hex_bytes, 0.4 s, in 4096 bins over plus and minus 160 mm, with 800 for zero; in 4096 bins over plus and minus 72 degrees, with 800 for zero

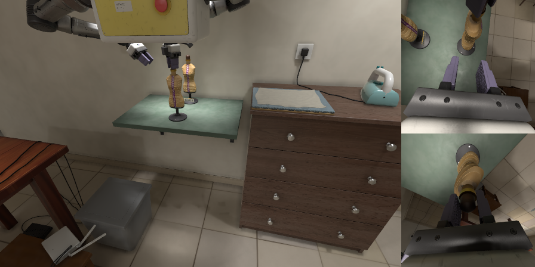R -149 221 1059, 0 100 0, 57 0 -83, 31. L -286 204 1107, 68 71 -18, -26 0 -97, 35. Base. Camera 1340, -1 51 86, 100 3 0

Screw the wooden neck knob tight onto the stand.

7FD8048027FF7FF7F5D9F800800800800800800A1F800800800
